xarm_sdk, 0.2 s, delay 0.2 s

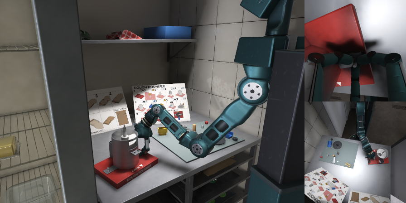R 427 344 35, -7 11 -99, -29 -95 -8, 12, tips 0 -15 136, 12 7 136, -12 7 136. Base. Camera -501 546 601, 92 -26 -29, -27 -96 -1
arm.set_servo_cartesian([427.1, 344.2, 35.4, -175.3, 5.8, -16.5])
arm.set_gripper_position(69)
arm.move_thumb(0.0, -14.9, 136.2)
arm.move_index(11.8, 6.8, 135.9)
arm.move_middle(-12.3, 7.1, 136.4)
base.move(0.0, 0.0, 0.0)

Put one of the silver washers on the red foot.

arm.set_servo_cartesian([427.2, 344.2, 35.4, -175.3, 5.8, -16.5])
arm.set_gripper_position(118)
arm.move_thumb(0.0, -18.5, 136.2)
arm.move_index(15.9, 8.8, 135.9)
arm.move_middle(-16.3, 9.1, 136.4)
